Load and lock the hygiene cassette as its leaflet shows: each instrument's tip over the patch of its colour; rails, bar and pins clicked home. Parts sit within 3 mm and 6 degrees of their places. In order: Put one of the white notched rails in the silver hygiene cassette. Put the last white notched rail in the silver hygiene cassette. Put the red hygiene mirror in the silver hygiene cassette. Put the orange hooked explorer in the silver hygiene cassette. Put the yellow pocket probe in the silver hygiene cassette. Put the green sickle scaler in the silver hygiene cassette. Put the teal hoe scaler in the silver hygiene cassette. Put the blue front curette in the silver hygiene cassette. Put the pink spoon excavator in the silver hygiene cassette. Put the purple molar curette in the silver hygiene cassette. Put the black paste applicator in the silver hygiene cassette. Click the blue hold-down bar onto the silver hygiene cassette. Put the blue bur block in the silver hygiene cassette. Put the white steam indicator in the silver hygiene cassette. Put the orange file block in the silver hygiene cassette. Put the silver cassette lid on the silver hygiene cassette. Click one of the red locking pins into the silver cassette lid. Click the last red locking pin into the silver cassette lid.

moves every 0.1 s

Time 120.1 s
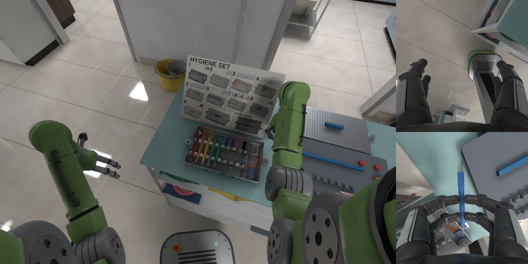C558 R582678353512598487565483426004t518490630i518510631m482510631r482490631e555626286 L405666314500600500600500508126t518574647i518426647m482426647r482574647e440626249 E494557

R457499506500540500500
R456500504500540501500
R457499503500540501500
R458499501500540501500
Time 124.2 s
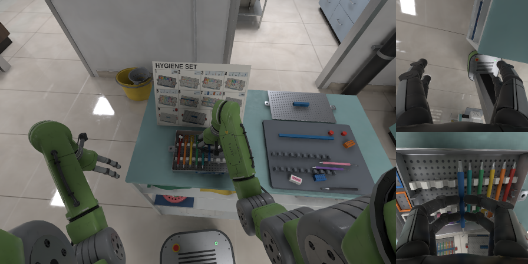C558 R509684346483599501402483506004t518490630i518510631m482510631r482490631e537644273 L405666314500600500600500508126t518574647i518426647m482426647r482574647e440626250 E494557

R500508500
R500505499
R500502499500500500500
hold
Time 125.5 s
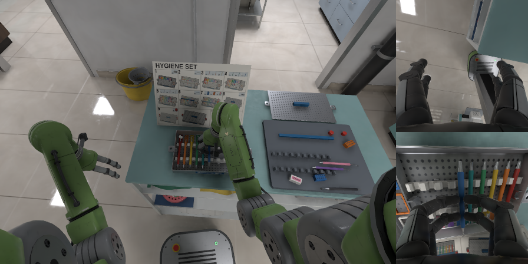C558 R509686346483599501402483506004t518490631i518510631m482510631r482490631e538645272 L405666314500600500600500508126t518574647i518426647m482426647r482574647e441626250 E494557

R502508499
R502513500500501501500
R501514499
R500512499
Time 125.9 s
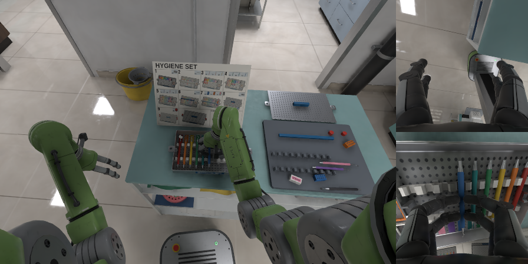C558 R510692346482598501402482507004t518490631i518510631m482510631r482490631e538645272 L405666314500600500600500508126t518574647i518426647m482426647r482574647e441626250 E494557

R500508499t500502499i500495497m500494497r500506496
R501504499t500501500i500498499m500498499r500502499
Rt500499500i500501500m500501500r500499500
Rt500498500m500502500
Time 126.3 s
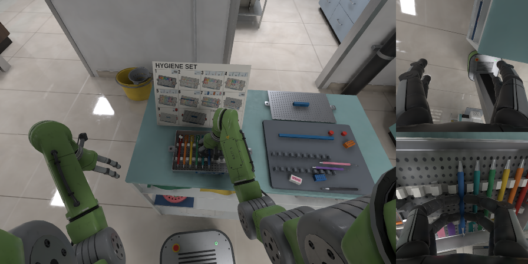C558 R510693346482598501402482507005t518489631i518510631m482511631r482489631e538645271 L405666314500600500600500508126t518574647i518426647m482426647r482574647e441626250 E494557

Rt500497500i500503500m500503500r500498500
Rt500497500i500504500m500503500r500496500
Rr500497500
hold
hold
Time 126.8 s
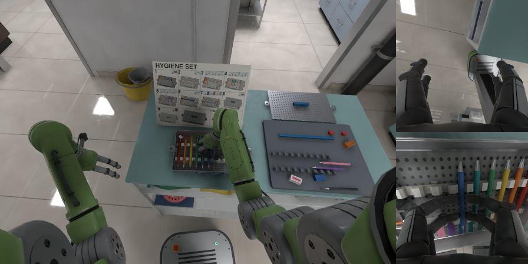C558 R510693346482598501402482507012t518486631i518514631m482514631r482486631e538645271 L405666314500600500600500508126t518574647i518426647m482426647r482574647e441626250 E494557

hold
R500497499
R500493499
R500487499
R502482500
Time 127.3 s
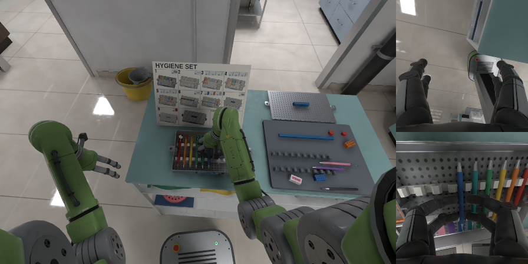C558 R510691345482598501402482507012t518486631i518514631m482514631r482486631e538645271 L405666314500600500600500508126t518574647i518426647m482426647r482574647e441626250 E494557

R507474500500498500500
R515469501500495499500
R532474505500490500500
R549484507499485500500
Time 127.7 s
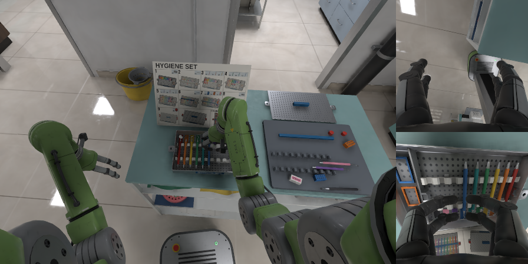C558 R516680347482598501402482500012t518486631i518514631m482514631r482486631e540643274 L405666314500600500600500508126t518574647i518426647m482426647r482574647e441626250 E494557

R559494508499482500500
R561498509500481499500
R561500508500481499500
R561500507500481499500
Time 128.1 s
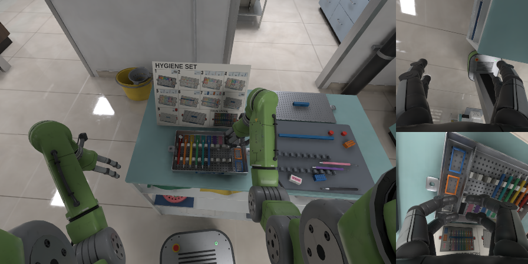C558 R541678350482598496405482474012t518486631i518514631m482514631r482486631e546640279 L405666314500600500600500508126t518574647i518426647m482426647r482574647e440626249 E494557

R560500506500481499500
R561499504500481499500
R561499500500481499500
R561499497500481499500
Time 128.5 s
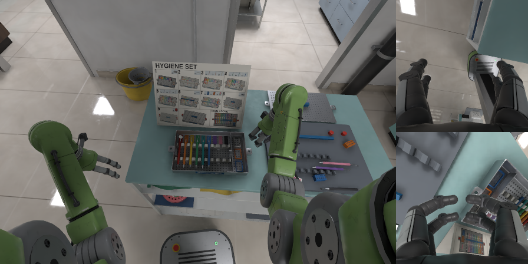C558 R566678351484598491416482449012t518486631i518514631m482514631r482486631e554634285 L405666314500600500600500508126t518574647i518426647m482426647r482574647e440626249 E494557

R561500494500481499500
R560500492500480499500
R559499489500480499500
R559498486501481499500
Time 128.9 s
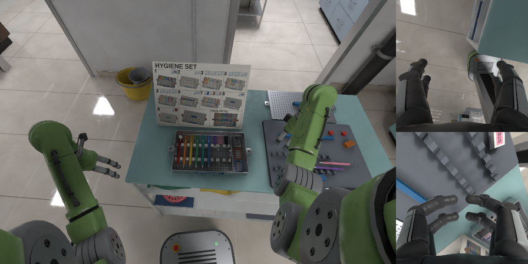C558 R591678348487598487434481427012t518486631i518514631m482514631r482486631e564628288 L405666314500600500600500508126t518574647i518426647m482426647r482574647e440626249 E494557

R558499483501482499500
R558499482500481499500
R557499481500481499500
R557499481500481499500
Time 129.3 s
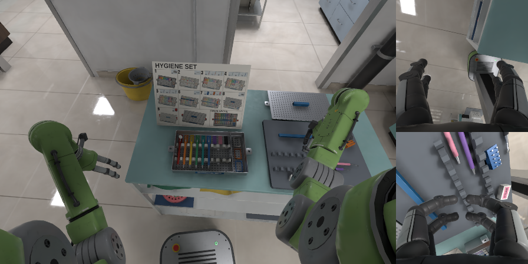C558 R615678340491598484456482412012t518486631i518514631m482514631r482486631e574624289 L405666314500600500600500508126t518574647i518426647m482426647r482574647e440626249 E494557

R557500481500481499500
R555500482501482498500
R550502483501483498500
R542505485501486499500
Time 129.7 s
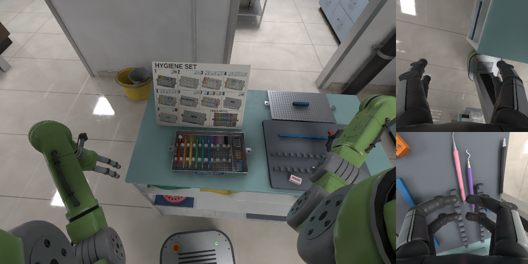C558 R638679332495598483480482404012t518486631i518514631m482514631r482486631e585618289 L405666314500600500600500508126t518574647i518426647m482426647r482574647e440626249 E494557

R529509489500490499500
R517513494500494499500
R507512498
R501508499
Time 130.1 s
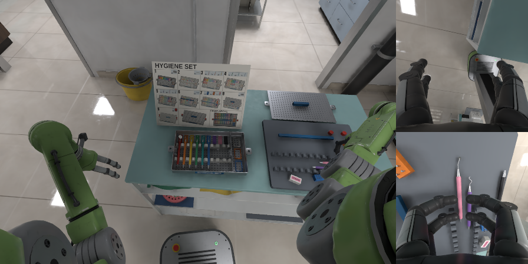C558 R647684329497598482490482402012t518486631i518514631m482514631r482486631e590616290 L405666314500600500600500508126t518574647i518426647m482426647r482574647e440626250 E494557

R499504499
R498502499501500499500
R499500499
hold
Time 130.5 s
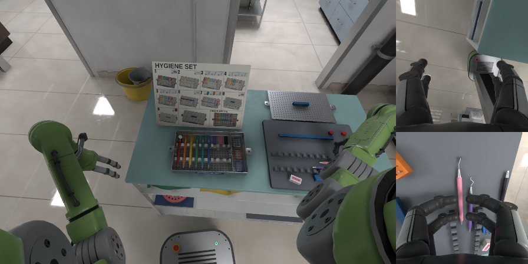C558 R647685329498598483489483402012t518486631i518514631m482514631r482486631e590617290 L405666314500600500600500508126t518574647i518426647m482426647r482574647e440626249 E494557

hold
hold
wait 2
R498498498
hold
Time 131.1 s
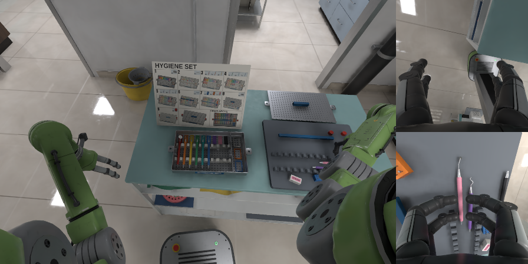C558 R647685329498598483489483402012t518486631i518514631m482514631r482486631e590617290 L405666314500600500600500508126t518574647i518426647m482426647r482574647e440626249 E494557

R498499499
hold
hold
R499503499500499500500
R499508499
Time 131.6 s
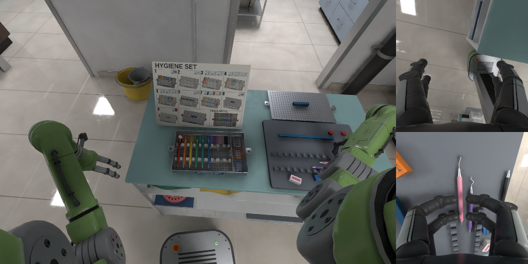C558 R647687329498598483490482402012t518486631i518514631m482514631r482486631e590617290 L405666314500600500600500508126t518574647i518426647m482426647r482574647e440626250 E494557

R499513499
R499514500
R499512500
R499508499
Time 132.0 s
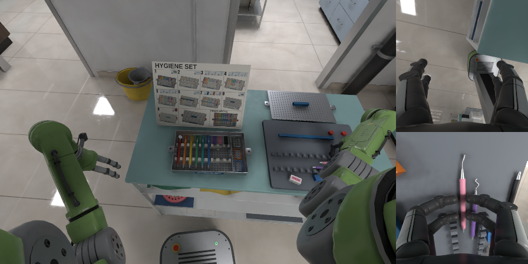C558 R647692329498598482490482402012t518486631i518514631m482514631r482486631e590617290 L405666314500600500600500508126t518574647i518426647m482426647r482574647e440626249 E494557

R499504498
hold
Re500492500
Rt500504500i500497500m500497500r500503500e500494501
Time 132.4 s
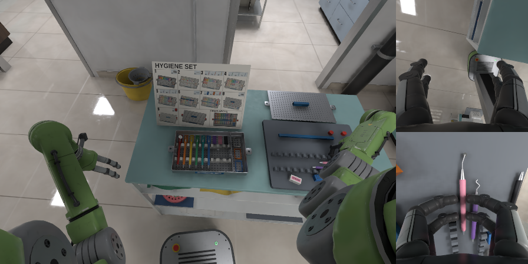C558 R647693329498598483490483402012t518486631i518514631m482514631r482486631e591617290 L405666314500600500600500508126t518574647i518426647m482426647r482574647e440626249 E494557

Rt500506500i500494500m500495500r500505500
Rm500495500r500505500
Rt500504500i500494500m500495500r500505500
Rt500499499i500498498m500499499r500501499
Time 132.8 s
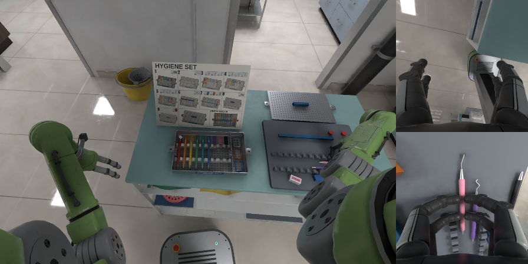C558 R647693329498598483490483402004t518490631i518511632m482511632r482490631e591617290 L405666314500600500600500508126t518574647i518426647m482426647r482574647e440626250 E494557

Rt500501498i500495497m500496497r500504498
Rt500504497i500492495m500493495r500507496
Rt500505497r500508495
Rm500492496
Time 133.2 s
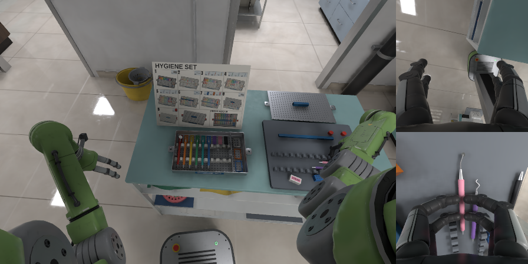C558 R647693329498598483490483402004t518490630i518510631m482510631r482490631e591617290 L405666314500600500600500508126t518574647i518426647m482426647r482574647e440626249 E494557

hold
hold
R499492499
R498483499500499500500
R495472501500498500500
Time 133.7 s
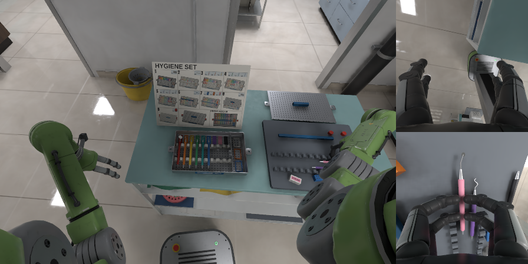C558 R647690329498598483491483402004t518490630i518510631m482510631r482490631e590617290 L405666314500600500600500508126t518574647i518426647m482426647r482574647e440626249 E494557

R487466503500496500500
R471470508500489500500
R454479513500483500500
R444490516499480500500
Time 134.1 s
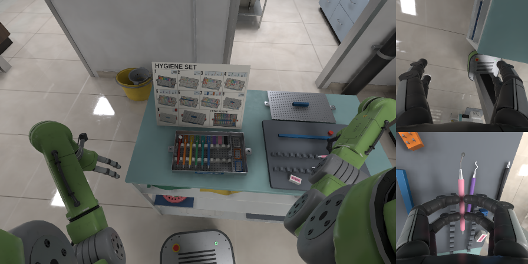C558 R636679333501599483505483402004t518490630i518510631m482510631r482490631e581619288 L404666314500600500600500508126t518574647i518426647m482426647r482574647e440626250 E494557

R441496517499478500500
R441499517499478501500
R441500517499478501500
R441500516500478501500
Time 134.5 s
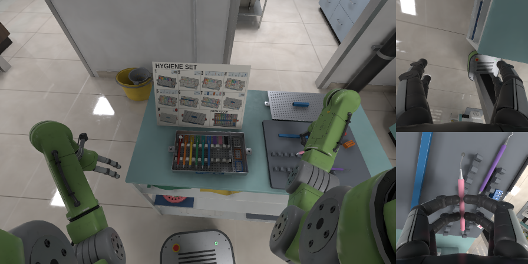C558 R615678340506598484531483407004t518490630i518510631m482510631r482490631e567623286 L405666314500600500600500508126t518574647i518426647m482426647r482574647e440626249 E494557

R440500515500478501500
R440499513500478501500
R439500510499478501500
R439500506499478501500
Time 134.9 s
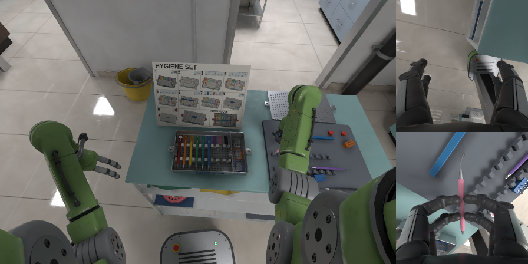C558 R588678347512598486563482424004t518490630i518510631m482510631r482490631e555625283 L405666314500600500600500508126t518574647i518426647m482426647r482574647e440626249 E494557

R439499504500478501500
R439499501500478501500
R440500498500478501500
R440500495500478501500
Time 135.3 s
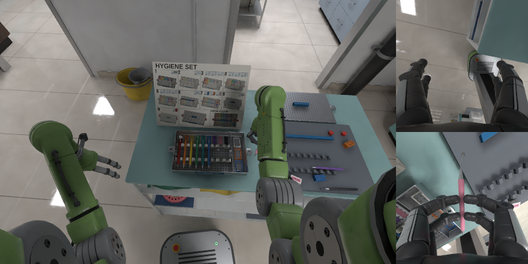C558 R562678349516598491584482448004t518490630i518510631m482510631r482490631e546627278 L405666314500600500600500508126t518574647i518426647m482426647r482574647e440626249 E494557

R440500494500478501500
R441500493500478501500
R443500492500479501500
R448503492500481501500e487497494 Le500501501
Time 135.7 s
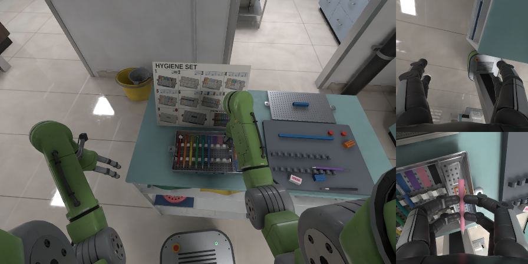C558 R537678347518598496596482477004t518490630i518510631m482510631r482490631e539627274 L405666314500600500600500508126t518574647i518426647m482426647r482574647e441626250 E494557

R456508493500484501500
R470512495500489501500
R484515497500494501500
R494513499
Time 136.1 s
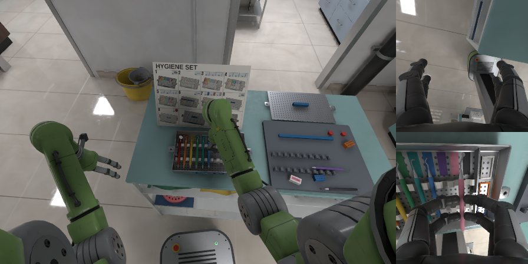C558 R524683346518598499598482493004t518490630i518510631m482510631r482490631e536628273 L405667314500600500600500508126t518574647i518426647m482426647r482574647e441627250 E494557

R499509500
R501505499
hold
hold
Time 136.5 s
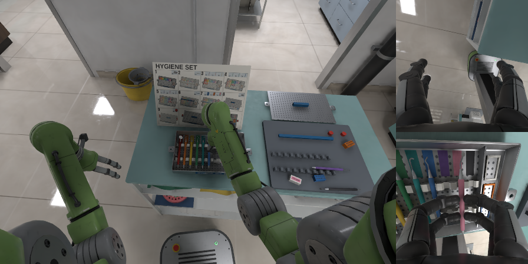C558 R523686345518598499598482494004t518490630i518510631m482510631r482490631e536629273 L405667314500600500600500508126t518574647i518426647m482426647r482574647e440627250 E494557

R501500499
hold
hold
R500499500
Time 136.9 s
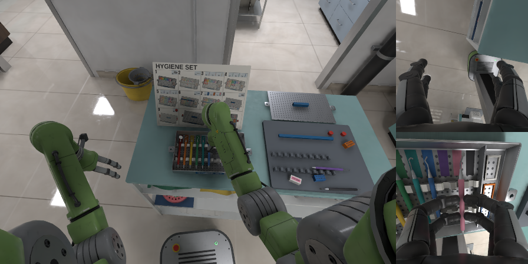C558 R523687345517598499598482494004t518490630i518510631m482510631r482490631e536630273 L405667314500600500600500508126t518574647i518426647m482426647r482574647e441627250 E494557

hold
R501502499e500507501
R501506498e500508500
R501509498
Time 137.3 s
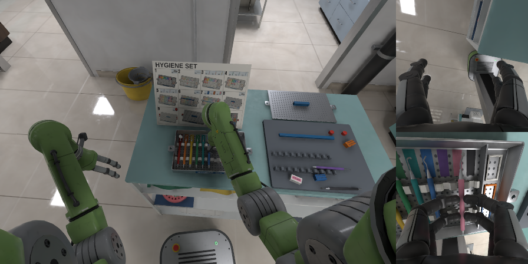C558 R523686345517598499598482494004t518490630i518510631m482510631r482490631e536630273 L405666314500600500600500508126t518574647i518426647m482426647r482574647e441626250 E494557

R501512499t500504498m500492495
R501513499
R500510499
R500506499t500502499i500496498m500496498r500504498
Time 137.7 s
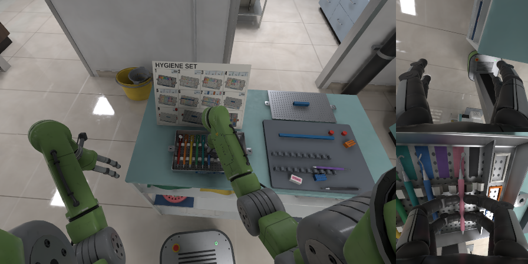C558 R523691345518598499598482494004t518490631i518510631m482510631r482490631e536632273 L405666314500600500600500508126t518574647i518426647m482426647r482574647e440626250 E494557

Rt500500499i500500501m500500501r500501500
Rt500499500i500501500m500501500r500499500
Rt500498500i500502500m500502500r500498500
Rt500497501i500504500m500504500r500496500
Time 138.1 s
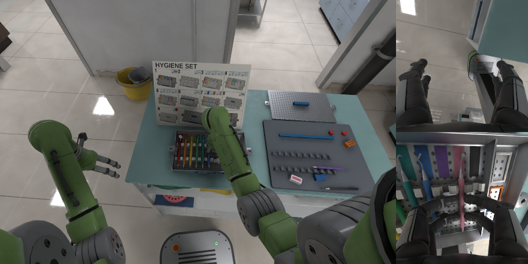C558 R523692345517598499598482494007t518488631i518511631m482511631r482488631e536632272 L405666314500600500600500508126t518574647i518426647m482426647r482574647e440626250 E494557

Rt500497500i500504500m500504500
hold
hold
hold
Ri500500499
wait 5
R502500499
hold
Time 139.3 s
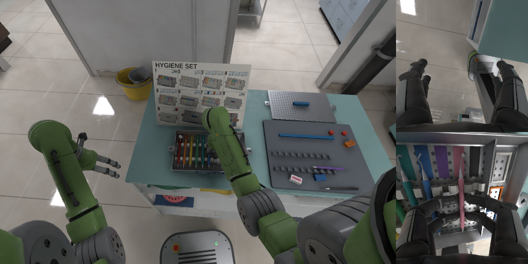C558 R523692345517598499598482494013t518486631i518514630m482515631r482486631e536632272 L405666314500600500600500508126t518574647i518426647m482426647r482574647e440626250 E494557

hold
hold
R500496500
R500493500
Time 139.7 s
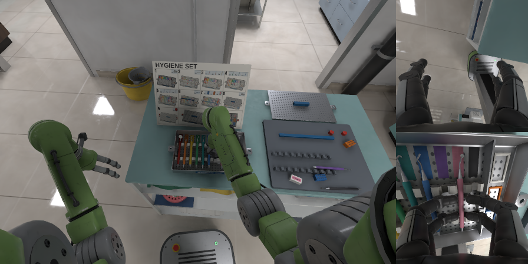C558 R524691346517598499598483494013t518486631i518514630m482515631r482486631e536632272 L405666314500600500600500508126t518574647i518426647m482426647r482574647e440626250 E494557

R501487499
R502482499499501500500
R506473500499507500500
R513469501499514500500
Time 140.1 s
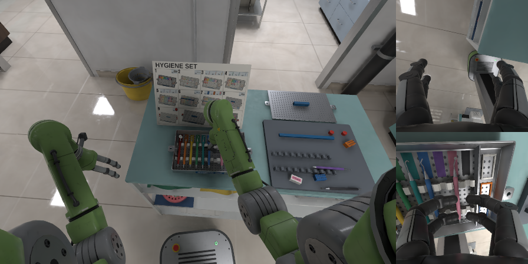C558 R525683346517598497598483488013t518486631i518514630m482515631r482486631e536629273 L405666314500600500600500508126t518574647i518426647m482426647r482574647e440626250 E494557

R523476503499525501500
R532488504498534501500
R537496505498539501500
R538498505498540501500
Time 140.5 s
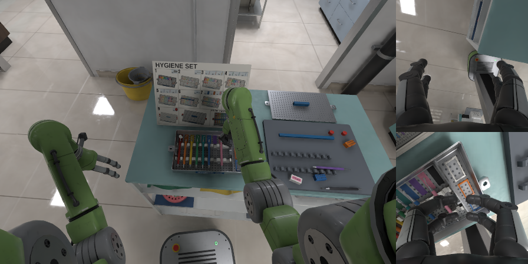C558 R538678347511599488581484443013t518486631i518514630m482515631r482486631e539626278 L405666314500600500600500508126t518574647i518426647m482426647r482574647e440626250 E494557

R537499504499540501500
R537499504499539501500
R537500504499539502500
R537499504500540502500e517499510
